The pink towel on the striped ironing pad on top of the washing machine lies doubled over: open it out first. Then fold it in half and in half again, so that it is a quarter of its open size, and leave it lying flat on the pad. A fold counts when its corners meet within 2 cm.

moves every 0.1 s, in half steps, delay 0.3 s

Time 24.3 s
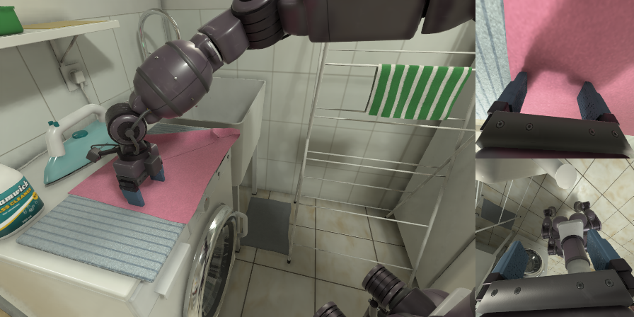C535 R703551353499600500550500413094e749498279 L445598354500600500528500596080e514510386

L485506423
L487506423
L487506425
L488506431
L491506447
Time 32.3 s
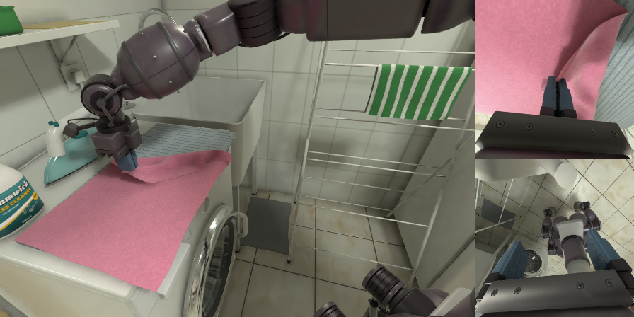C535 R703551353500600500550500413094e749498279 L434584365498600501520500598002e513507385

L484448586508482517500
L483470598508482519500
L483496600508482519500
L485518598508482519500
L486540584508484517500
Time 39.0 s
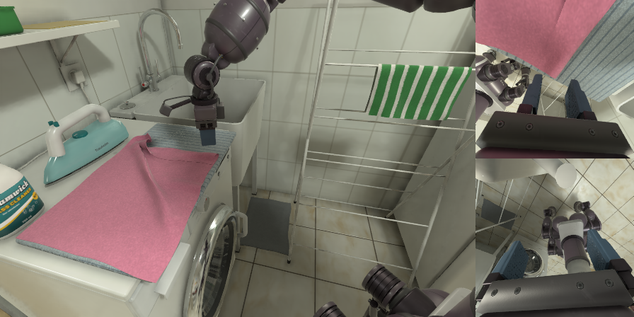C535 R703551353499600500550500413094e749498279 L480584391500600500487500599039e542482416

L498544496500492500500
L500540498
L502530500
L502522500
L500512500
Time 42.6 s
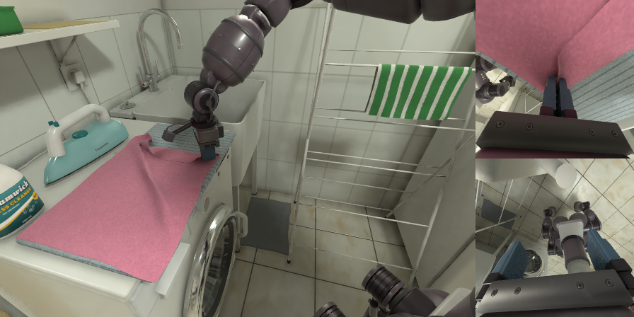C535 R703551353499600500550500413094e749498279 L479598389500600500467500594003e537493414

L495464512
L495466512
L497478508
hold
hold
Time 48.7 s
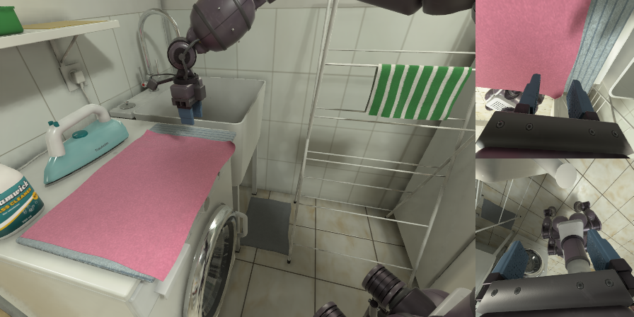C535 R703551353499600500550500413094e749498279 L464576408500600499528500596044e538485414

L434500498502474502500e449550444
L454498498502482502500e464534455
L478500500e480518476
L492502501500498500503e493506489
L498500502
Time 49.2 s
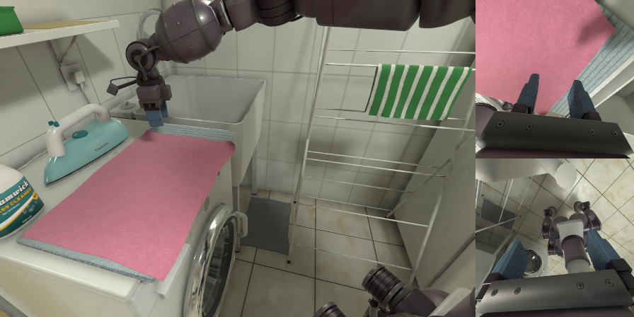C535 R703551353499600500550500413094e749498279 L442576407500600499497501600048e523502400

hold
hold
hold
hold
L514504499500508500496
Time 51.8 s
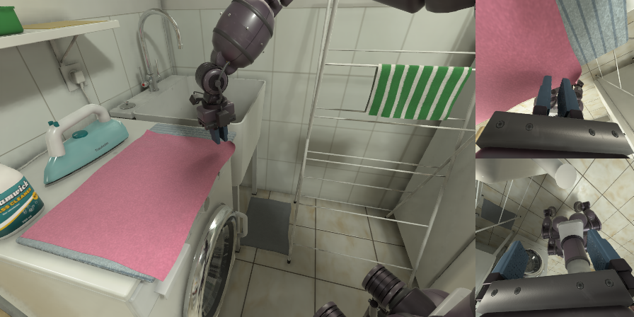C535 R703551353499600500550500413094e749498279 L488591401505600503585494552014e543483417

L492514501500500500497
L484508501
L476508504
L472508505
L476508504
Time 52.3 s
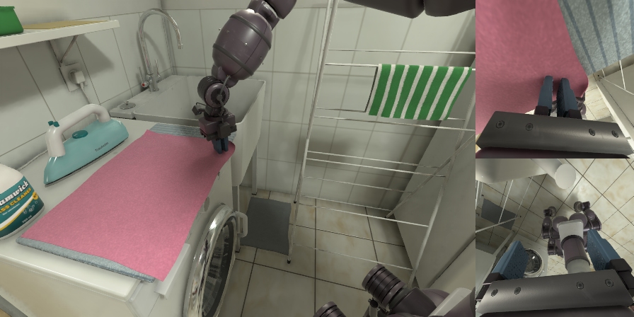C535 R703551353499600500550500413094e749498279 L487598401505600503586495551010e541488416

L478508504500500500515
hold
L492508501
hold
L498508498500500500514
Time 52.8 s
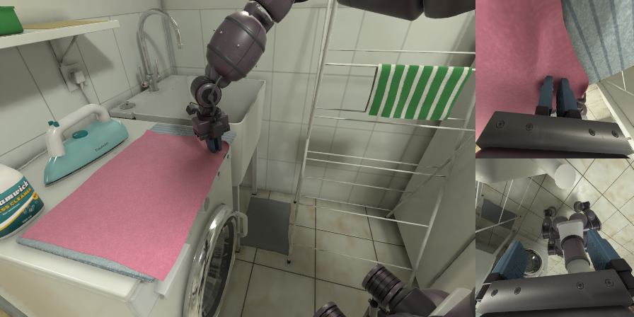C535 R703551353499600500550500413094e749498279 L482598402505600503586495551010e539490415

L502508500
L504508502500498498514
L508508503
L511508505500500498514
L515508507
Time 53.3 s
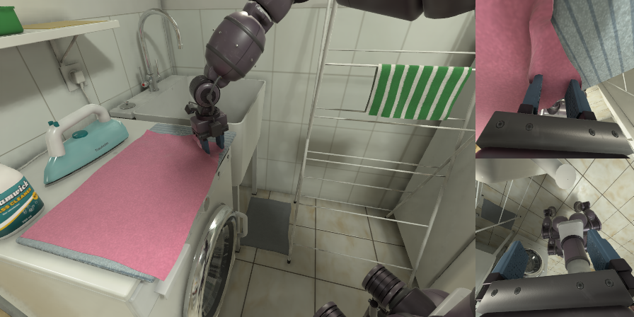C535 R703551353499600500550500413094e749498279 L482598402504600503586495551038e539490415

L513508507
L517508509
L521508510
L519508510
L517508509
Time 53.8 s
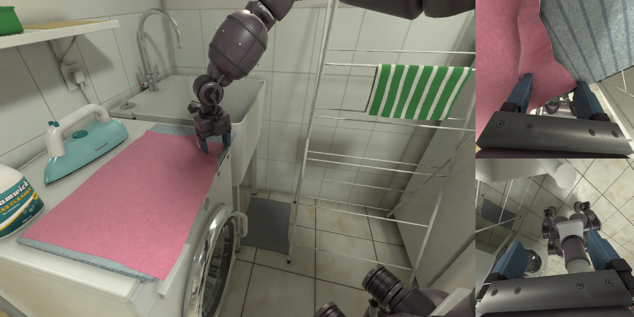C535 R703551353499600500550500413094e749498279 L484598403503600502586496551065e540489416

L520506504
L528506501
L532506499
L528506497
L520506498
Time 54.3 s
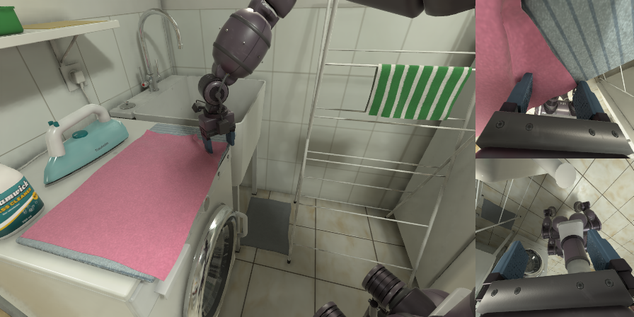C535 R703551353499600500550500413094e749498279 L487598405503600502586496551065e542487417

L510504499
L506488499
L504468500
L495448494
L487438485500496500500
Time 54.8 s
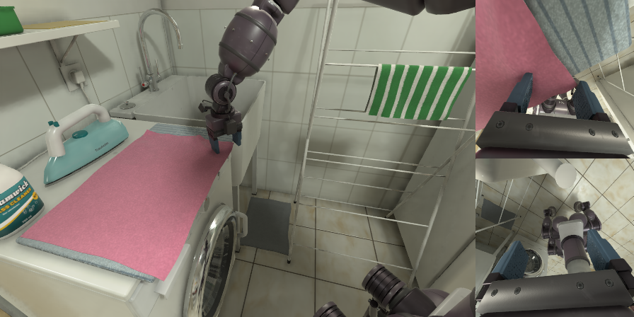C535 R703551353499600500550500413094e749498279 L492598404504600502586496551065e543485418

L468448463498486502500
L451460442498474502500
L441472425498470502500
L434476420496470504500
L436480417496470504500
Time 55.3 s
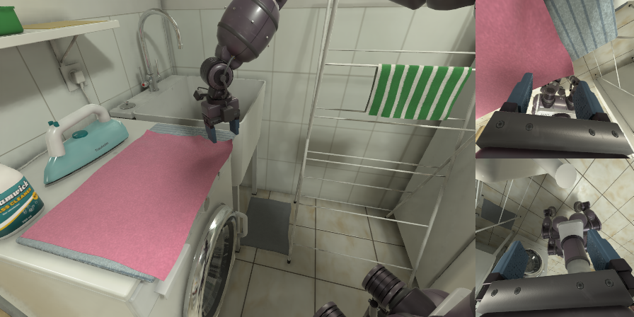C535 R703551353499600500550500413094e749498279 L489586401504600502584496555065e546479418

L438486415498470504504
L440494411498474502500
L444502411500478500506e450552462
L446506411500478500500
L448508410500478500505
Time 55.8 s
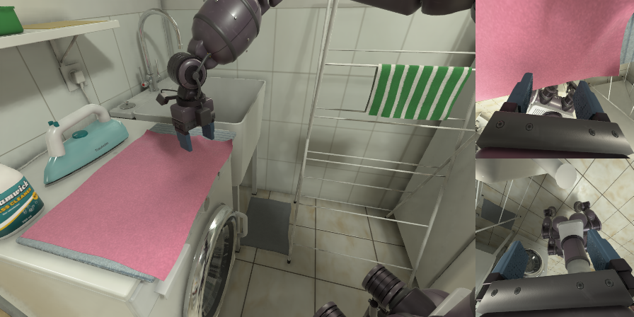C535 R703551353499600500550500413094e749498279 L473580380500600501565499576065e536486413

L445508409500478502500
L447508406500480502503
L447508408500480502500
L448508410500478500500
L450508416500480500500
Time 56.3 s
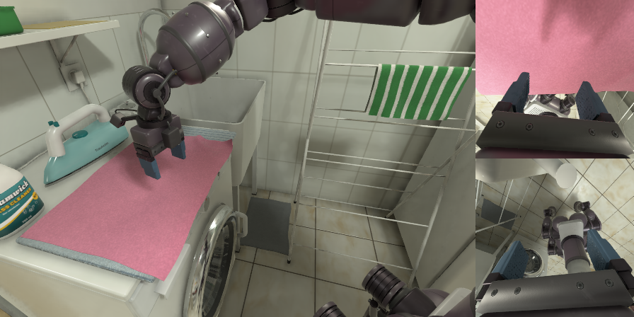C535 R703551353499600500550500413094e749498279 L458581356500600501548499587074e523498400

L457506424500482500503
L467506443500486502500
L476504462500490502500
L488502481
hold
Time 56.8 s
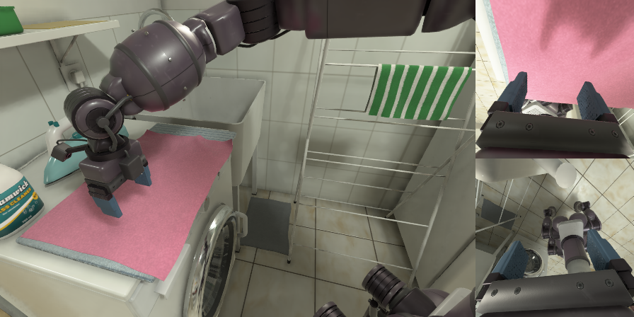C535 R703551353499600500550500413094e749498279 L445583333501600500532499595080e511507380

hold
hold
L500500500
L498502500
L493518507
L489536511498500500500
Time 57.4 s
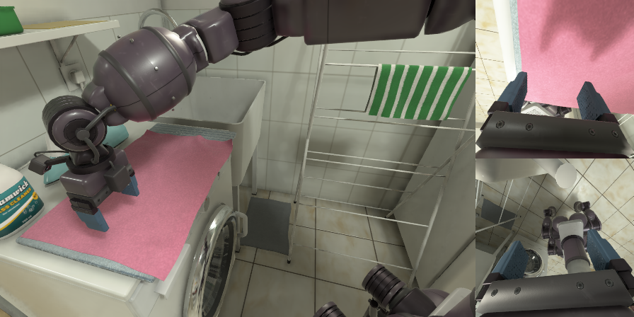C535 R703551353499600500550500413094e749498279 L442584328500600501528499596080e509509374

L489548511
L493550507
L496542502
L500532500
L500524500
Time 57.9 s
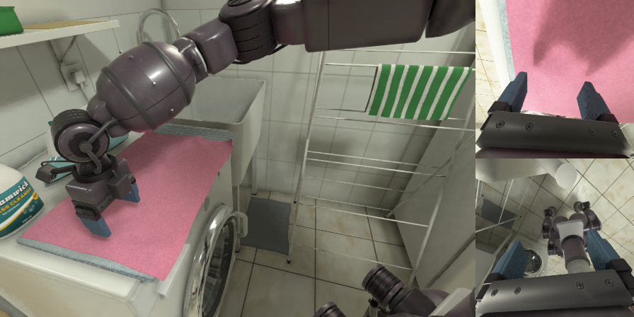C535 R703551353499600500550500413094e749498279 L440592330500600500528500596080e509513372

L500520498
L497510488
L494506474
L491504469
L493504470
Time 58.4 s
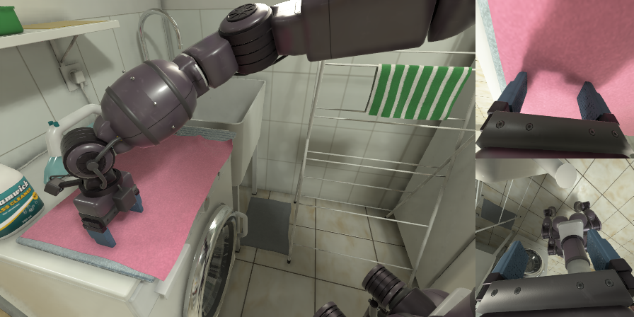C535 R703551353499600500550500413094e749498279 L440599329500600500528500596080e508518369

L496504482
L499502490
L500486496
L502466496498500500496
L509448493500500500497
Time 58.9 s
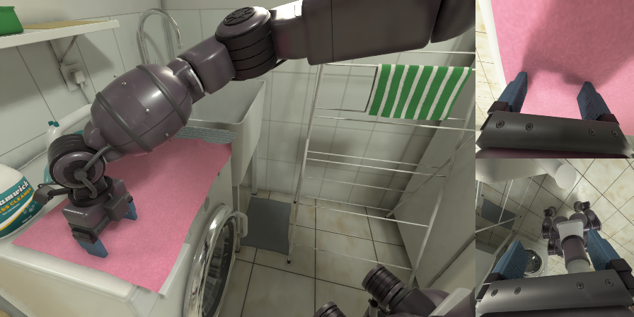C535 R703551353499600500550500413094e749498279 L438599324500600500528500596080e507519364

L525446488500500500485
L550458473e508474539
L573472459500500500479
L582482454
L576486457500500498490e513502527
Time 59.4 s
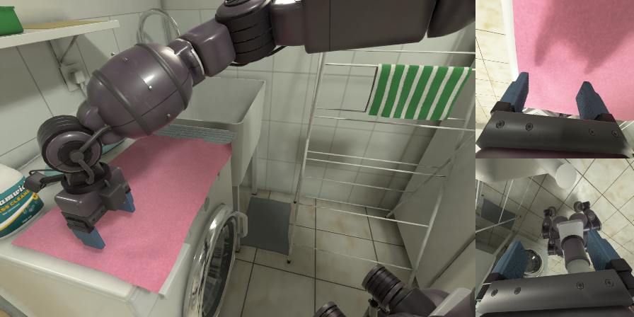C535 R703551353499600500550500413094e749498279 L441588322500600500528500596076e507513368

L559488466e507510515
L542494478e505504510
L521496488e503498506
hold
hold
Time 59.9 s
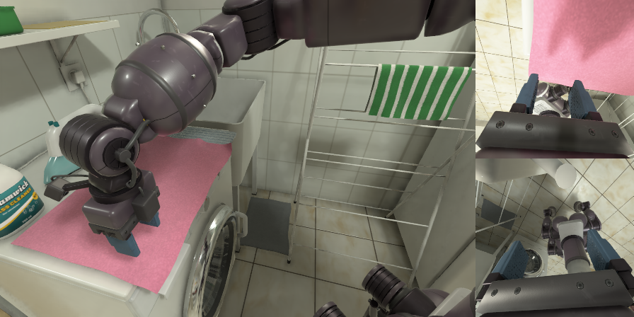C535 R703551353499600500550500413094e749498279 L460584311500600500528500596050e510511376

L498500500
hold
hold
L499508492510500497500
L499518484522500494500
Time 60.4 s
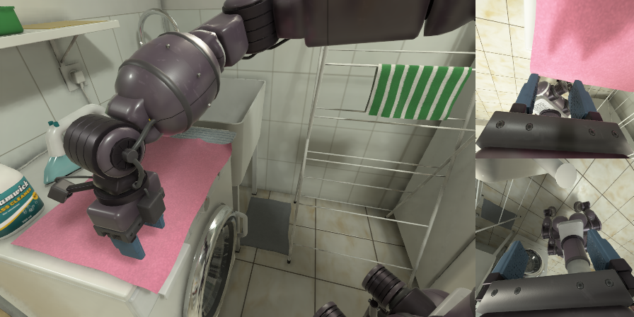C535 R703551353499600500550500413094e749498279 L461584310500600500528500596050e510511377

L500526476530500493500
L500528474535500491500e483540419
L500528474537500491500e486546411
L499530472537500491500e489534407
L499528472537500491500
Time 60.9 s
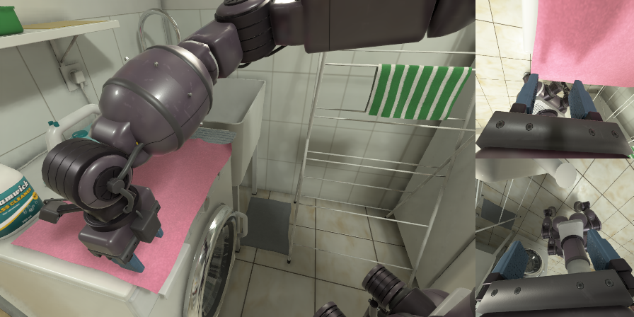C535 R703551353499600500550500413094e749498279 L461588307504599516527483595050e507513368

L499530472537500491500
L498530476531500491500
L500530482524500494500
L501528490514500497500
L500526496506498499491
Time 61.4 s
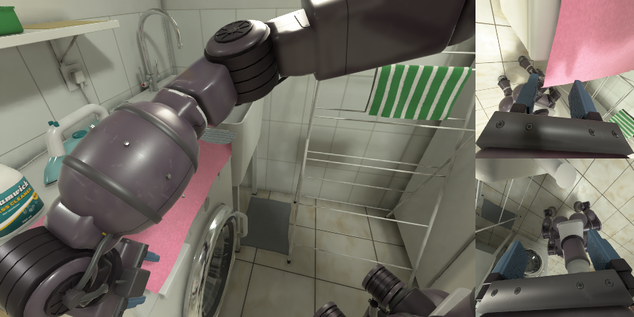C535 R703551353499600500550500413094e749498279 L461596300514587548525451583050e505522343

L500516502
L501504506500500500482
L503496508
L503494508500500500473
L503494508
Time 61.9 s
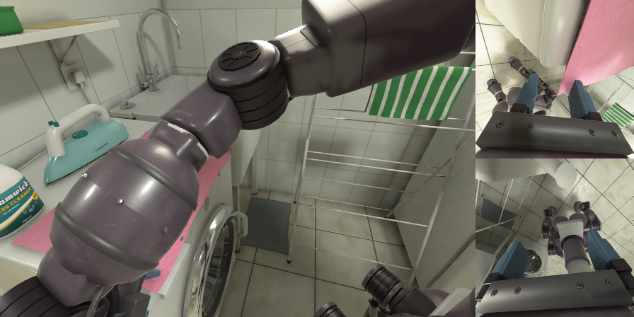C535 R703551353499600500550500413094e749498279 L461601298515582555523443579050e507527331

L503496506498500500490
L501496508
L503498508498500500493
L503494510500500500493
L503496508500500500495
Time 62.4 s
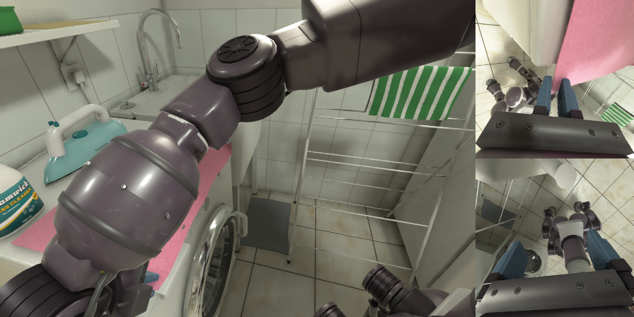C535 R703551353499600500550500413094e749498279 L462599300516582555523443579014e506526334

L501492510500500500500
L503490508
L500490504
L500490500
L500482504
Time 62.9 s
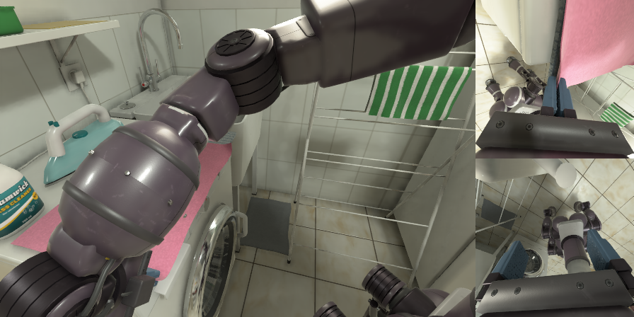C535 R703551353499600500550500413094e749498279 L463598302515582555523443579002e505524338

L503472512
L503466516
L505466514
L503478508
hold
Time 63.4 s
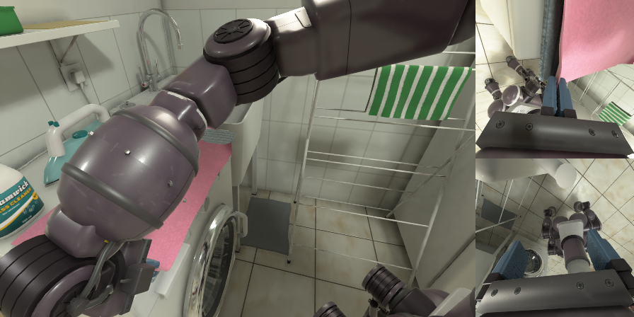C535 R703551353499600500550500413094e749498279 L463593304515582555523443579002e505521341

hold
hold
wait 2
L506484522494500501500
L514468547488502503500
L518456571482504506500
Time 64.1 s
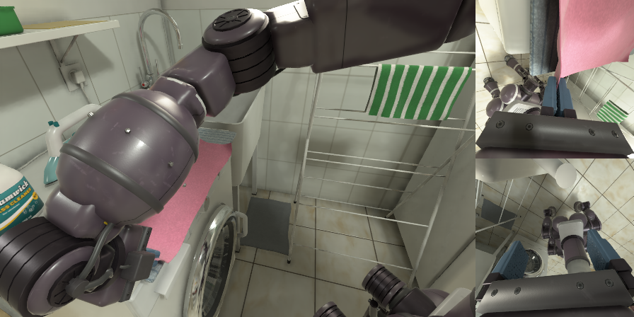C535 R703551353499600500550500413094e749498279 L463589306515582555523443579002e504518345

L523452580480504506500
L524452588480504504500
L526458592478504504500
L529470596476504506500
L529482598475504508500
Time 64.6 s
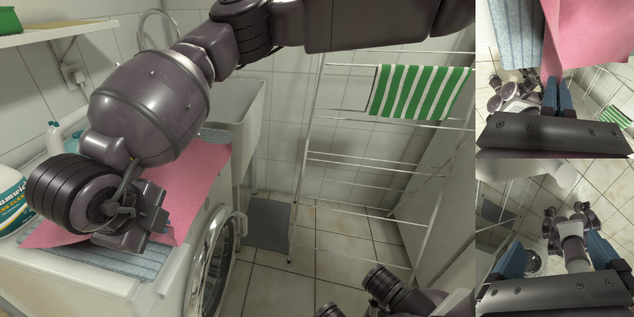C535 R703551353499600500550500413094e749498279 L467581318513588545526453584002e506511365

L527496596475504508500
L527510596476504506500
L527520594480504506500
L524528590484504505500
L524536584484504505500
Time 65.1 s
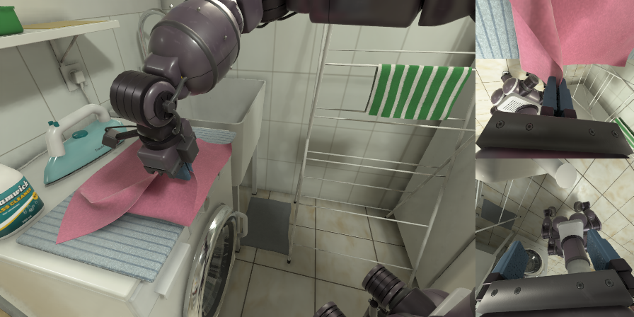C535 R703551353500600500550500413094e749498279 L474574343508596525531474591002e519498396

L524542582486502505500
L524542584486502505500
L524542584486502505500
L524542584486502505500
L523542580486502505500
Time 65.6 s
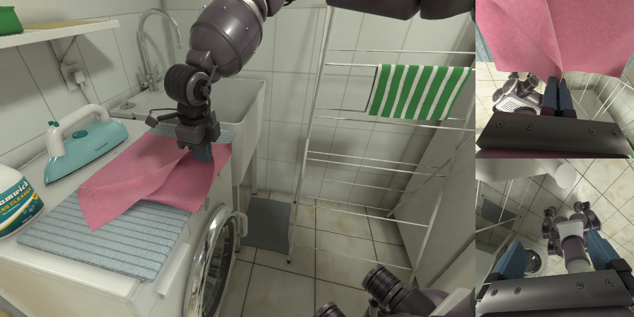C535 R703551353500600500550500413094e749498279 L481582367503599510535489593002e534489411

L521534574488502505500
L518526565490502503500
L517518559492502503500
L519514553494502503500
L516510547494502503500
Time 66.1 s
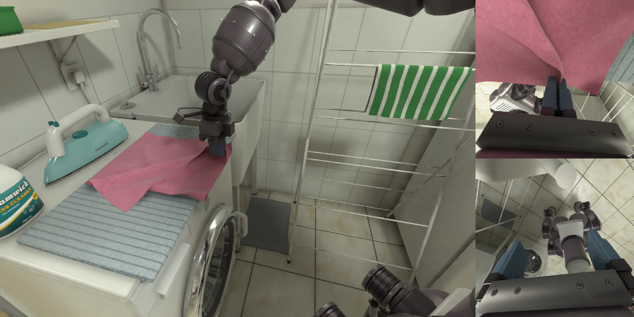C535 R703551353499600500550500413094e749498279 L487593388499600498536502593002e542485417

L514508539494502503512
L508506523
hold
hold
L500500498500500500507
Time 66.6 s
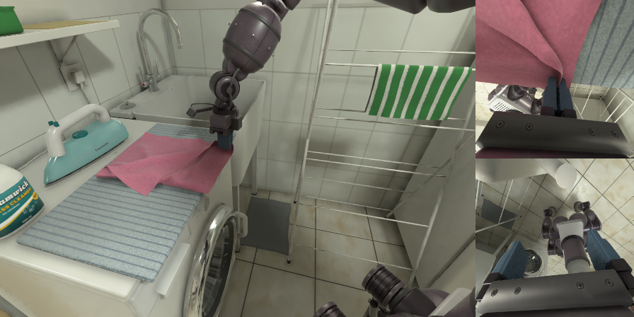C535 R703551353499600500550500413094e749498279 L491596402496600492538509592002e546483419

hold
L500498500500500500507
L500496502
L500494502
hold
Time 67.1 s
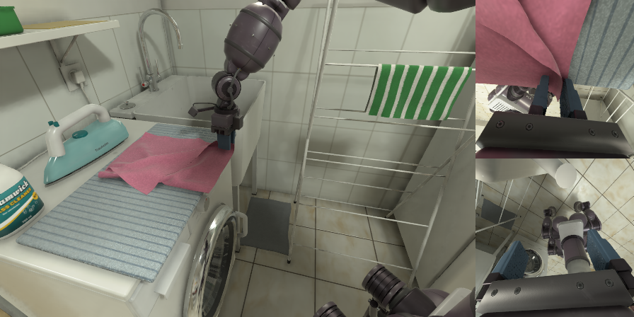C535 R703551353499600500550500413094e749498279 L492597403496600492538509592021e546483419

L502498504
L510498523
L516500539
L516510539
L510518525
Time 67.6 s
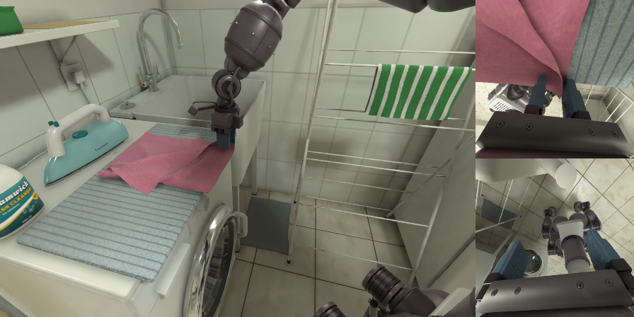C535 R703551353499600500550500413094e749498279 L492596403496600492538509592028e546482419

L505514512
L500502504
L500476500
L498452498
L489438491502496500500
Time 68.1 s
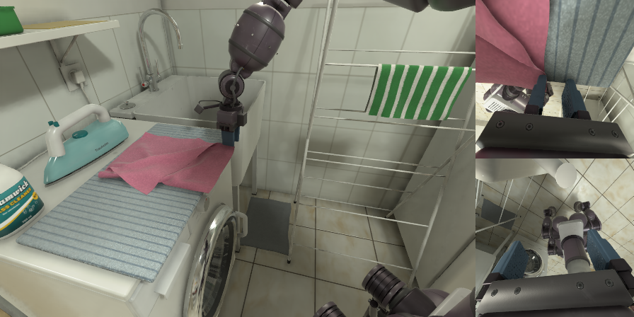C535 R703551353499600500550500413094e749498279 L495598410496600492538509592028e547482420

L478434480504490498500
L459436464506484497500
L445444449508480497500
L436454438510476497500
L432464434510474497506
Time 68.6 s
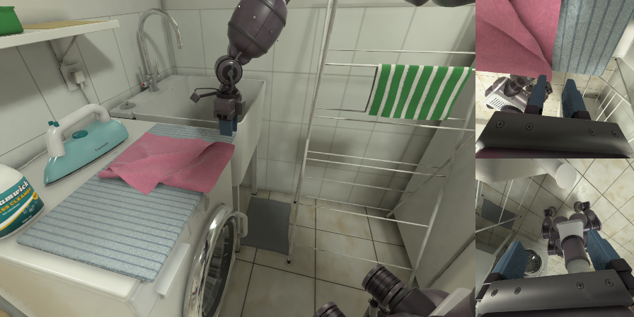C535 R703551353499600500550500413094e749498279 L493586409497600493535508593028e550474419

L431478430506474499500
L431490426502474500511e456554482
L431498422500474500500
L433504422500474500516
L433506422500472500500
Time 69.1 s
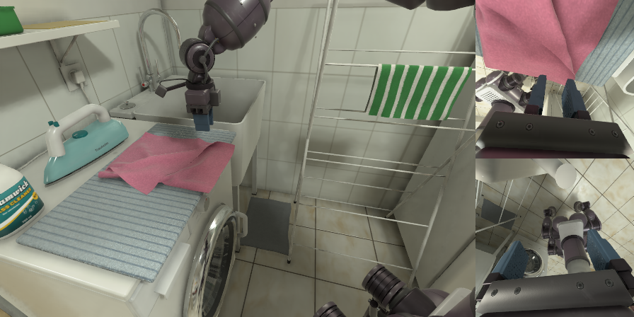C535 R703551353499600500550500413094e749498279 L476575393500600500514500599028e544479417

L433506422500472502504
L437504427500476502500
L444504435500478500500
L457504452500484500500
L471502467500488502500
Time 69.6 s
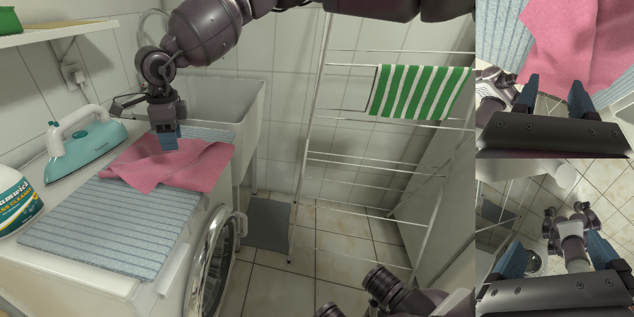C535 R703551353499600500550500413094e749498279 L458575372500600500489500599048e530495407

L486500483
L495500494500498500503
hold
hold
hold
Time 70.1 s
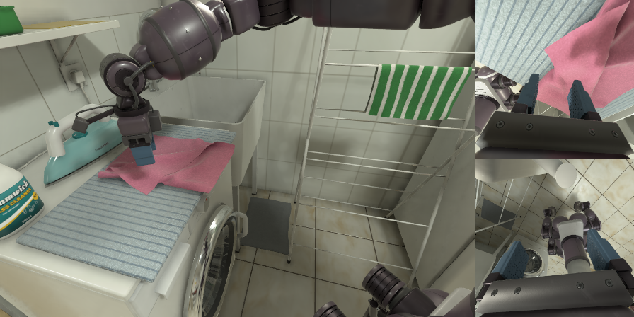C535 R703551353499600500550500413094e749498279 L448576361500600500476500597048e521501398

hold
hold
L494518497500498502495
L487538491504498502487
L481558488506496501500
L476568484508494503500
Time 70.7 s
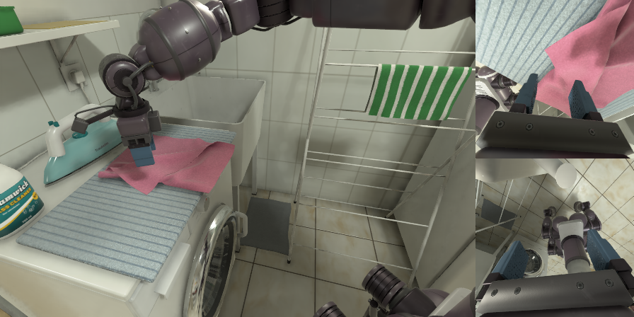C535 R703551353499600500550500413094e749498279 L448576360500600500476500597051e521502398

L485568489
L493558495
L498544500
L500532500
Re500502500 L500522500e502520496
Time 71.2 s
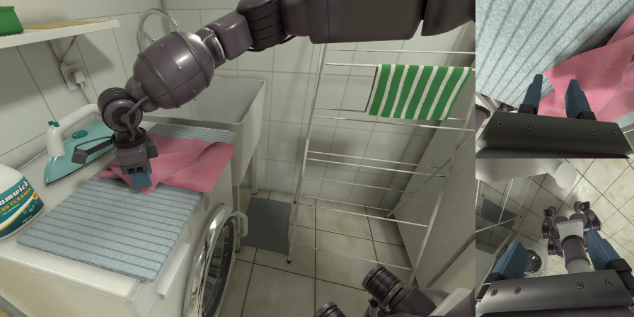C535 R703551353499600500550500413094e749498279 L444592358498600505473495596038e517511390

L500518500500500500494
hold
L500508500500500500490
L500508502500500500490
L500508504498500500490
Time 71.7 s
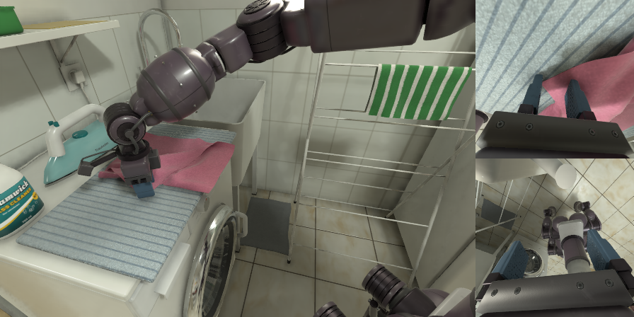C535 R703551353499600500550500413094e749498279 L444598358498600505473495596038e516516387

L500508504
L500508502498500498493
hold
L500508500498500498494
L500506502498500500494
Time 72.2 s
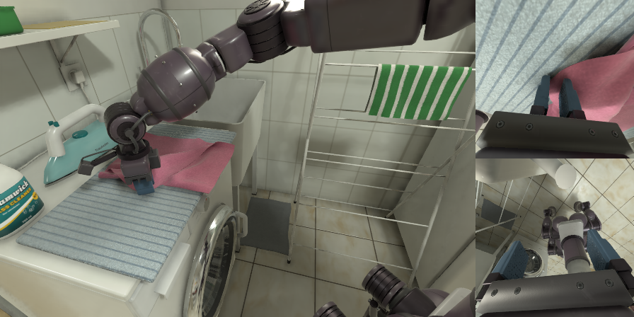C535 R703551353499600500550500413094e749498279 L443598358498600504473496596013e517516388

L502506502498500500495
L500504502498500498500
L500502502498500498500
L500500502
L500494502
